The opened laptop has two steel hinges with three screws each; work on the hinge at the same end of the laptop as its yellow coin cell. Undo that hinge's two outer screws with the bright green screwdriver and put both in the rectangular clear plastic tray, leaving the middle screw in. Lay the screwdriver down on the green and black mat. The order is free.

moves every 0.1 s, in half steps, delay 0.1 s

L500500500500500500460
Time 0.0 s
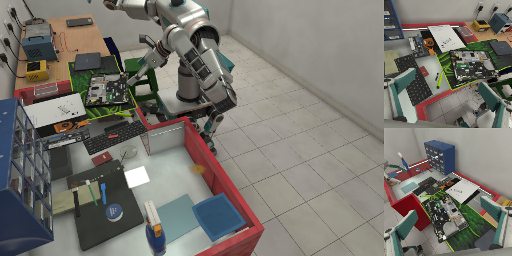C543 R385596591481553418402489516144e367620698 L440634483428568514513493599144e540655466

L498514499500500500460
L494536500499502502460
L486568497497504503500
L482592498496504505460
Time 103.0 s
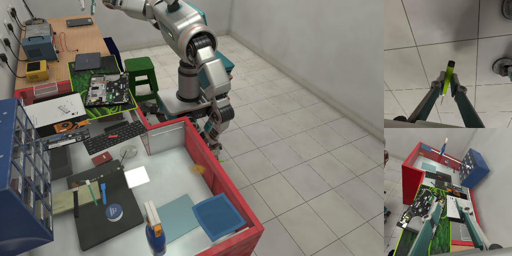C543 R368598582514553417431445453040e365620700 L557838531522597501490501600014e548699496

R496454499e526442503 L509448505e503448503
R496456499e525442503 L509446505e504448501
R494456498501500498500e523444502 L507448505501500498500e503448503
R496456499e523442502 L509446503501500496500e504448501
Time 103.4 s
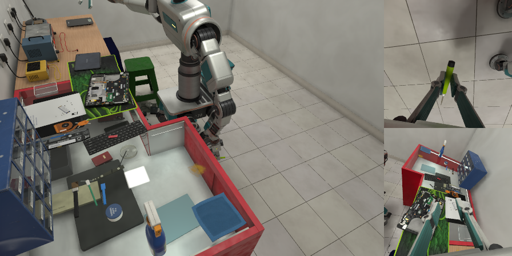C543 R367590582514553417431445453040e370609700 L558829531523597501490501600014e549689496

R496458499e521444501 L509448503e503448503
R494456498e519444500 L509446505e501448503
R494458498501500498500e518444498 L509446505501500498500e501448503
R494460498e515448499 L511450506e499450504
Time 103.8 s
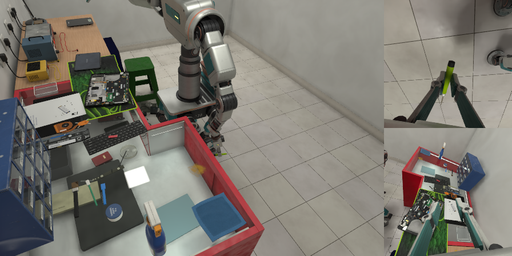C543 R366582581515554417431446453040e374600700 L559820532524597502490501600014e550680497

R496468499e515454501 L509458503501500498500e495456509
R496478499e510466502 L509470503e493468508
R496490499501502498500 L508482503501500498500e494482506
L505492504501500498500
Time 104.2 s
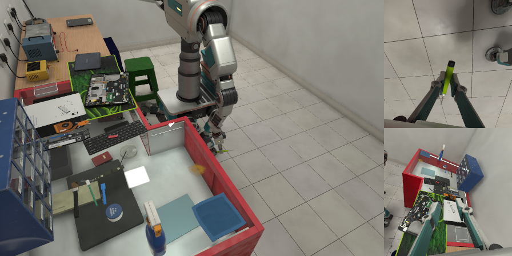C543 R366577581516554417430447452040e376592700 L561813533525597502491500600014e549673498

hold
R500498500 L498498499
hold
hold
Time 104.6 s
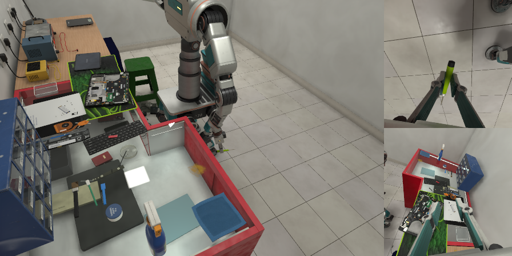C543 R365578581515554417429447453040e376591701 L562812533526597502490500600014e549672498

L486486503501490498500
L470472506499480497500
L451454512498468495500
L439440516498462493500
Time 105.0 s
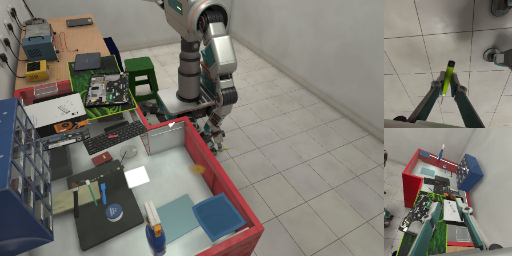C543 R365577581515554417429447453040e376591701 L559810534526596504484501599014e548671497

L431428520500456489500
L429416525502454488500
L427406531502454488500
L430396534505456487500
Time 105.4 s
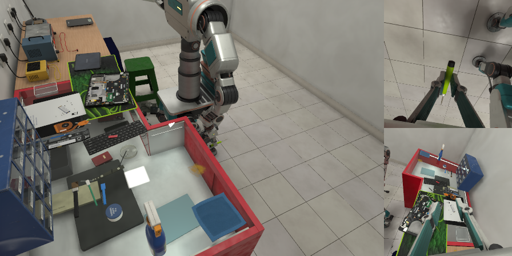C543 R365577581515554417429447453040e376591701 L547797537530595510459503591014e547665490

L436388536505460485500
L440382538508462484500
L447378540508466484500
R500500500502500501503 L452376540510470484500
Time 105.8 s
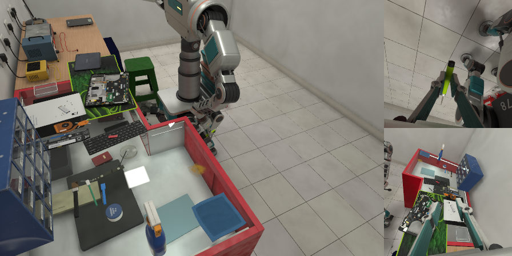C543 R365577581515554417429447453040e376591701 L536778544534592521439504579014e546657483

R503508497502500494500 L459374538510474484500
R506518494504500489500 L458372534510478484500
R510532489505502481500 L445380523509480488500
R514542486509504476500 L427390508505480491500
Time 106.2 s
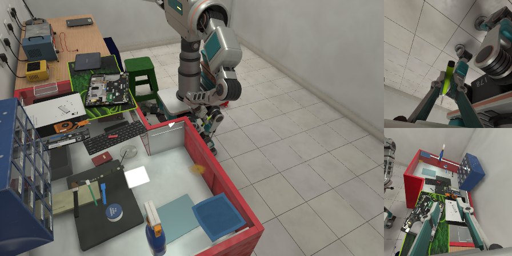C543 R366579580517554418427451452043e376591700 L529757550537588531428506569014e545649477

R516548485508504471500 L407408492503480497500
R519550483509504469500 L393422478500482500500
R517554483510504467500 L385430471499484504500
R517554483510506467500 L382430468498484506500
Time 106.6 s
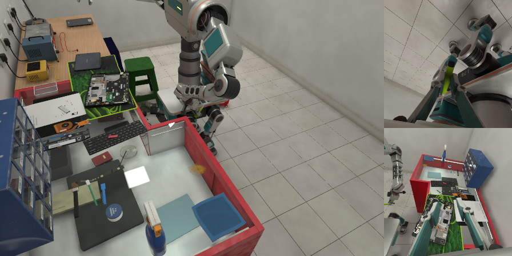C543 R369587578524555420419466452043e376595698 L513741548535587536421507561014e542643473

R518554481510506467500 L386426469497484508500
R519554482510506467500 L389422471499486508500
R519554483510504467500 L395416473499486508500
R517554483510504467500 L397412473499488508500
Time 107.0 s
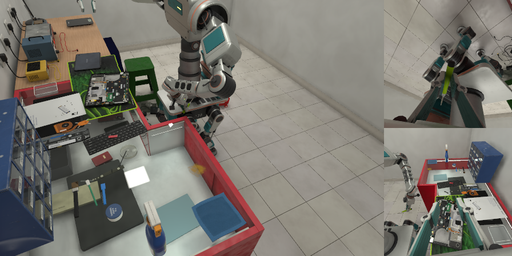C543 R372597574532554422413485454043e375601696 L494728543528589537415504553014e536639470

R517554483510504465500 L404404476499488508500
R518554481512504466500 L409398480501490509500
R519554482512506468500 L415392482502490511500
R519554483510506467500 L421390482502492511500
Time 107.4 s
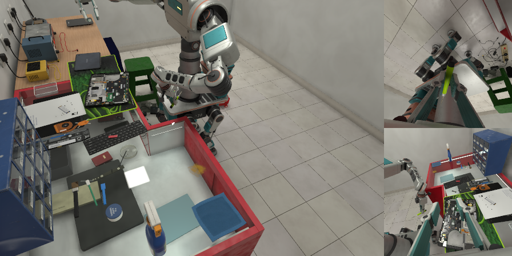C543 R375607571542551425411509456043e375608692 L475709539519590539411499547014e530631466

R519554483510506467500 L429384485502494511500
R517554483510504467500 L436380488502496511500
R518554481510504467500 L442376490500496511500
R518552481510504467500 L446376491500498511500
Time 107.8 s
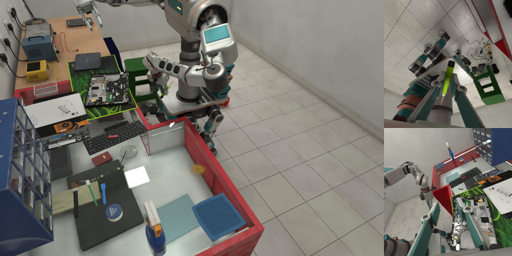C543 R378616568549546426413529460043e375615690 L464689537511591540410492543014e527624464

R519552483510506467500 L438382490495504513500
R517554483510506467500 L424396487490510516500
R515554482510506467500 L404428482483518517500
R515554482510504467500 L390456480476524519500
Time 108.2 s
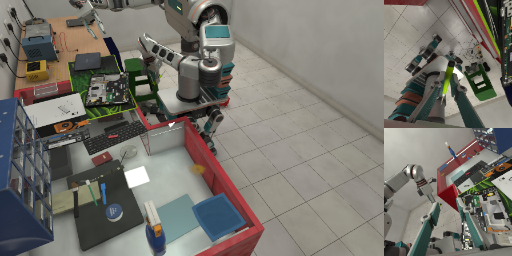C543 R381624565555541427418545464043e376621688 L454672535506593537412487546014e521619463

R518554481510504467500 L381472482469528521500
R518554481510506467500 L378474486467528522500
R519554483510506467500 L376468491465526521500
R517552483510506467500 L376462496465524521500
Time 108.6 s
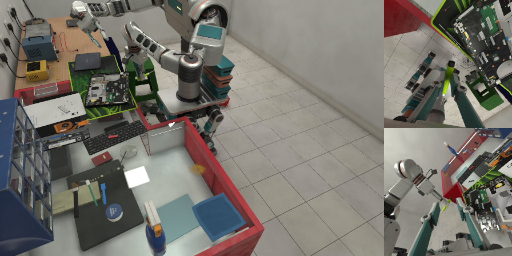C543 R384634562560534428428562469043e378628685 L433666532499598520423487562014e501617466

R517552483512504468500 L376454502462524522500
R518552481512504468500 L378448507462524522500
R518554481510506467500 L385442514464522523500
R517552483510506467500 L392440516467520522500
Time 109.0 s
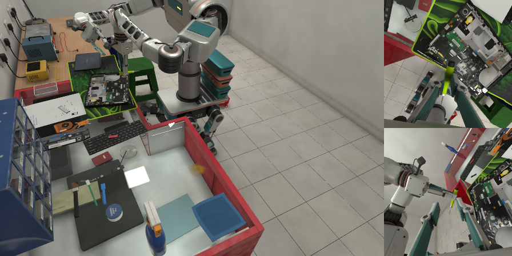C543 R387643559564526428441577475043e381635682 L412658532489599500434493575014e481611474

R514550484509506469500 L413448517472518518500
R514542486508504473500 L434460512478514513500
R511534487507504479500 L463476508
R508524490505502485500
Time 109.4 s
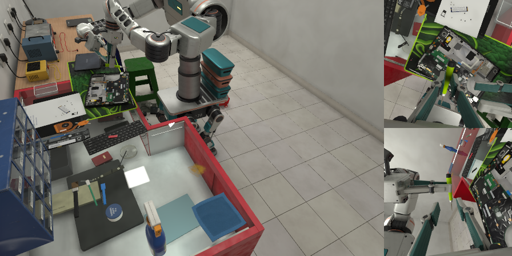C543 R389651556566518427455587481043e384642679 L398650535479597486442500582014e468604483

R504514495 L496496501499500502500
L500500500499500502500
R500502500
hold
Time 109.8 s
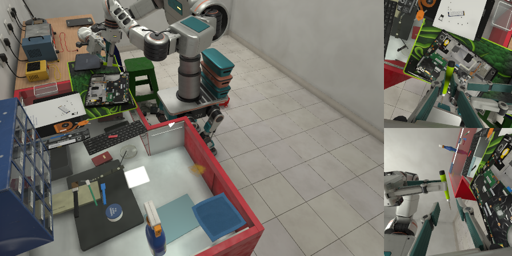C543 R390653555566516427460590483043e385645678 L397649535477596484443500582014e466603484

L500500500
hold
hold
L497500501
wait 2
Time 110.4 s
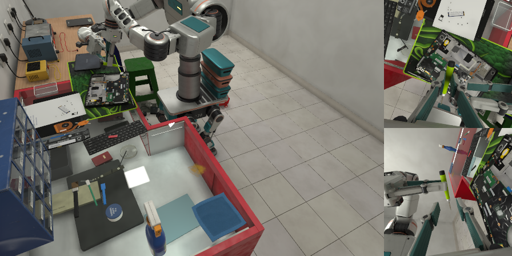C543 R390653555566516427459590483043e385645678 L396649535477596484443500582014e466603484

hold
R514500484501502498489
R527502467
R537504456499502496500
R537504456
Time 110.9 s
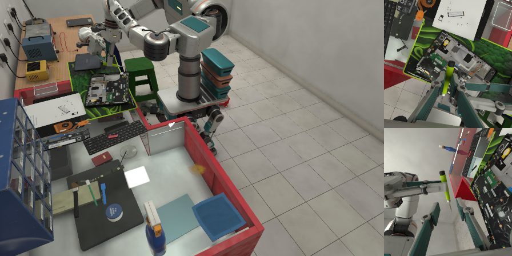C543 R392654553566516427460590483042e385645677 L396649536477596484443500582014e466603484

R536506460
R533506461 L500500500
R533508463
R529508468
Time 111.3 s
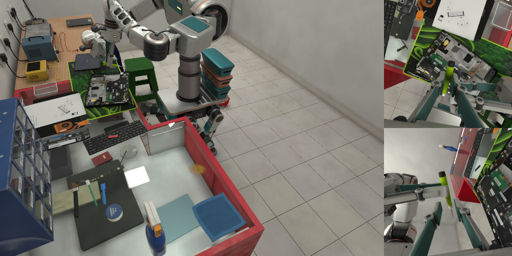C543 R398654546566515426461591483032e387647672 L396649536477596484443500582014e466603484

R521504478
hold
R503500497
hold
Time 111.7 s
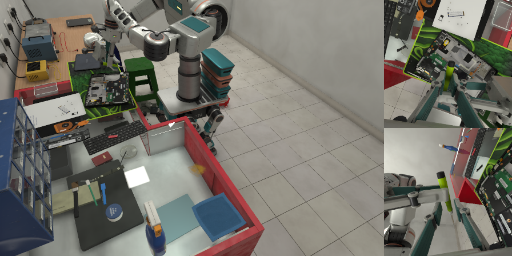C543 R402655541566515426461591483032e388648668 L396649535477596484443500582014e466604484

R500500500500500500476
hold
hold
hold
hold
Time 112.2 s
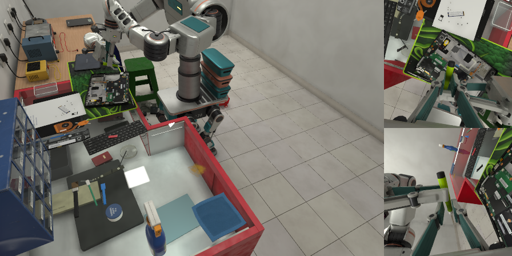C543 R402656541566515426461591484012e388648668 L396649536477596485443500582014e466603484

hold
R502498501500500500496
hold
hold
hold
L500500500500500500500
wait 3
R500500500 L500500500
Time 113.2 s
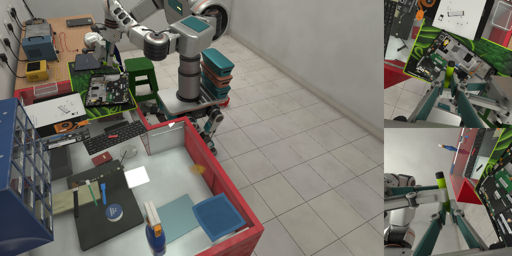C543 R402655541566515426461591484012e388648669 L397649536478596485443500582014e466603484

hold
hold
hold
hold
L500500500500500500520
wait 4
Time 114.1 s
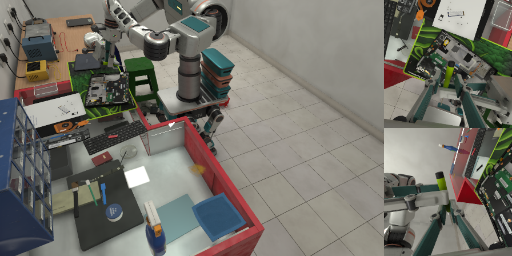C543 R402655541566515426461591484012e388648669 L397649536478596485443500582034e466603484

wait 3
R498502499496500505500
R498504499491500512500
R496506499486500521500
R497508497479500529500
R495510496474500535500
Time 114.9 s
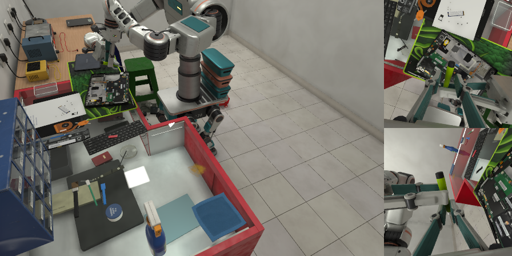C543 R402656541565516426456588480012e388648669 L397649536478596485443500582034e466603484

R495510496474500537500
R493510495473500539500
R491510495473500539500
R489512494471500539500
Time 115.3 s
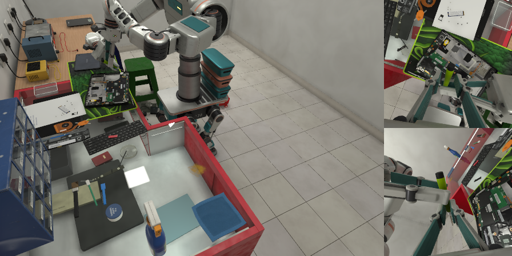C543 R401658540561518423437570466012e389650670 L397649536478596485443500582034e466603484

R488510493471500539500
R490508492471500539500
R490506492473500539500
R488506491473500539500
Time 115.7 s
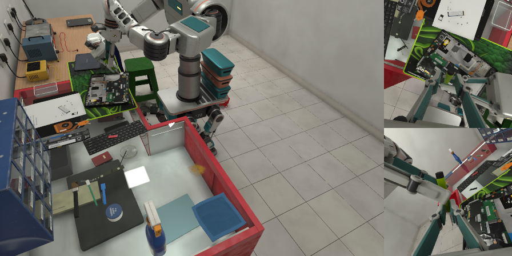C543 R399659539557518420424550457012e390652671 L397649536478596485443500582034e466603484

R488504491473500539500
R486504491471500539500
R489502490471500539500
R488500491471500539500
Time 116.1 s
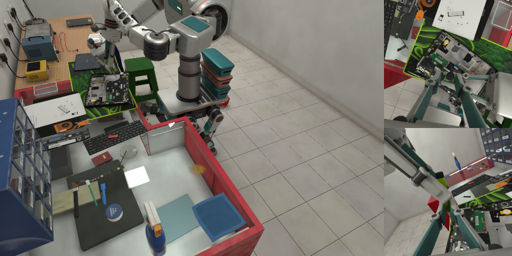C543 R397660538553518417416523451012e391654671 L397649536478596485443500582034e466603484

R488496491473500539500
R488494491473500539500
R488492491474500537500
R490494492478500532500
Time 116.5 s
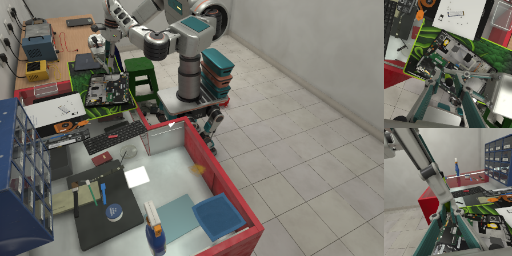C543 R395660536549516414414491450012e393656671 L397649536477596485443500582034e466603484

R493494495482500525500
R497496497488500517500
R498498499492500510500
hold
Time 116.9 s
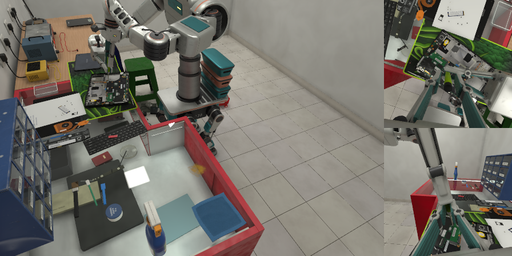C543 R394659535547514413416475451012e394657671 L397649536478596485443500582034e466603484

hold
hold
R500498500
R500498500501500498500
R500496500
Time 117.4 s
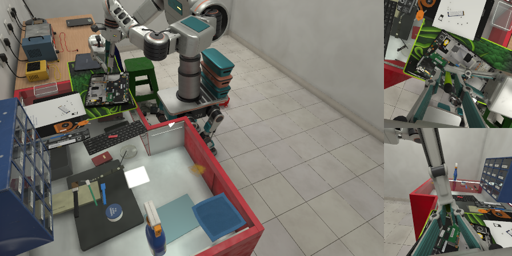C543 R393659535546514412417472452012e394657671 L397649536477596485443500582034e466603484

R500496500
hold
hold
hold
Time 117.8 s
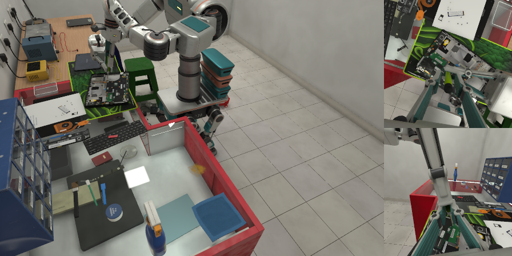C543 R393658535546514412417473452012e394657671 L397649536477596485443500582034e466603484

L500500500500500500466
hold
hold
hold
hold
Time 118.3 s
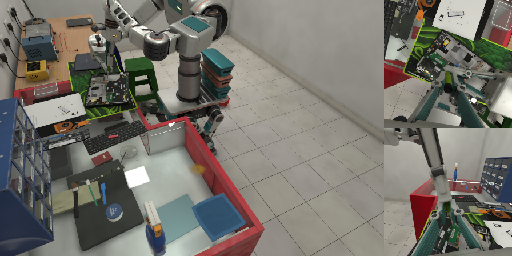C543 R393658535546514412417473452012e394657671 L397649536478596485443500582013e466603484

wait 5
R500500500500500500530
hold
hold
hold
hold
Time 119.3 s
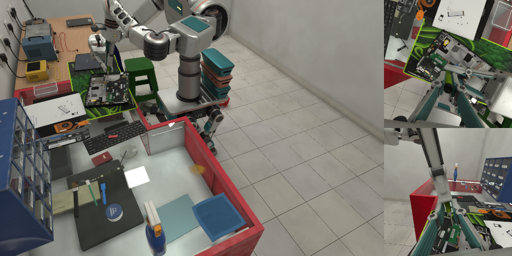C543 R393658535546514412417473452030e394657671 L397649536478596485443500582013e466603484

hold
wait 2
L506502489
L515504469
L530506447503496497500
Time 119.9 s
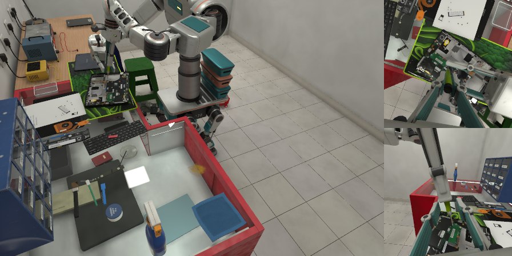C543 R393658535546514412417473452042e394657670 L397649534477596485443500582013e467603483

L541510434507492492500
R496500505 L551516429512484485500
R492498516503500499500 L558522427516478478500
R493504525505504498500 L559526430520476475500
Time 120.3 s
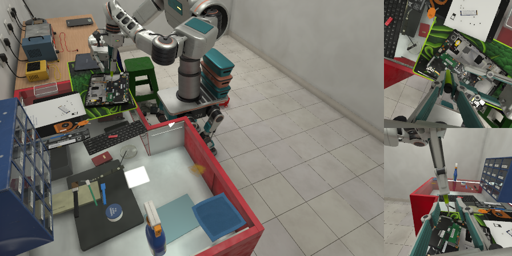C543 R393658536546514412417473452042e394657671 L404651524483598488438499579013e475604477

R506514525508508495500 L557528438520478475500
R520534522514514490500 L547534451518482481500
R532548522522518487500 L531540467512486485500
R538556524525520484500 L518546481
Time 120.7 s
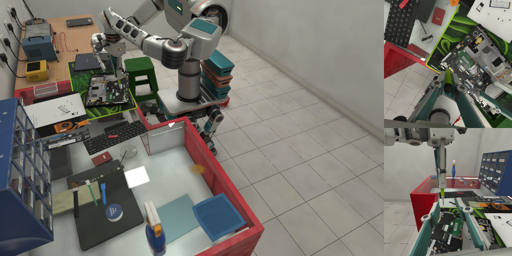C543 R394661540542518411413479455042e394658676 L413656514497600498429499570013e485605471

R541556523525522484500 L507546492
R537550522522520487500 L503538497
R530540517519516490500
R519526511513510492500
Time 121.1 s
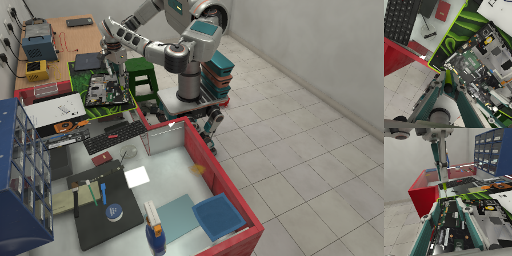C543 R401671544532528409406494465042e394659686 L415664512500600500427500568013e487610471

R511514506 L500502500
hold
hold
R500500500500500500500
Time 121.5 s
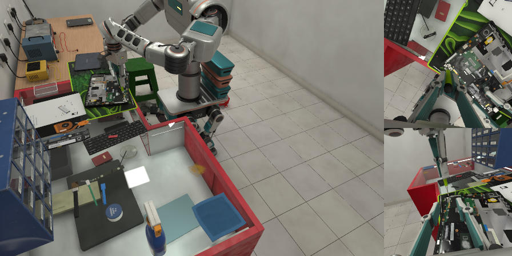C543 R403673544531530410406497467042e394658687 L415664512500600500427500568013e487610471

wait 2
L500500500500544500500e496522505
L500502500500588500500
L499504502500622500500
L499504502500630500500
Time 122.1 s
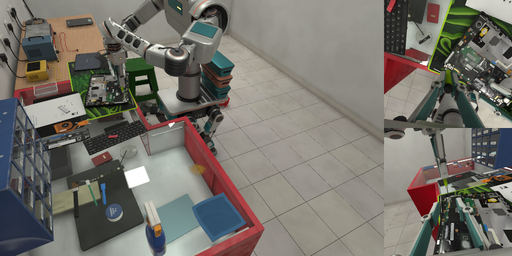C543 R403673544531530410406497467042e394658687 L415664512500600500451500587013e487613471

L501502503500632500500
L501502503498634499500
L502502501498634499500
L502504501498634499500e492550516
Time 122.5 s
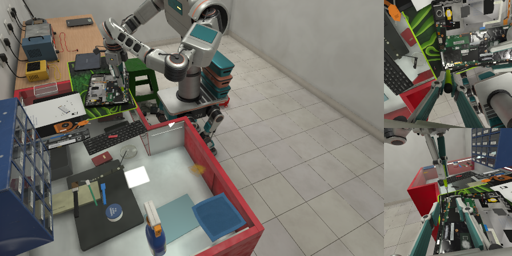C543 R403673544531530410406497467042e394658687 L415664512500600500527500596013e486620473

L502504501500634500500
L502504501500626500500
L500502500500590500500
hold
